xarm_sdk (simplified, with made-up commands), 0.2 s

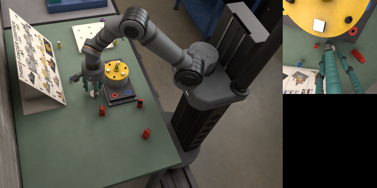R 516 -113 33, 0 0 -100, -86 52 0, 58. Base. Camera 679 626 1138, -28 -49 -82, -93 33 12
arm.set_servo_cartesian([515.9, -112.9, 33.3, -179.9, 0.1, -121.2])
arm.set_gripper_position(383)
base.move(0.0, 0.0, 0.0)

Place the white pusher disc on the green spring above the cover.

arm.set_servo_cartesian([515.0, -112.0, 23.8, -179.9, 0.1, -121.2])
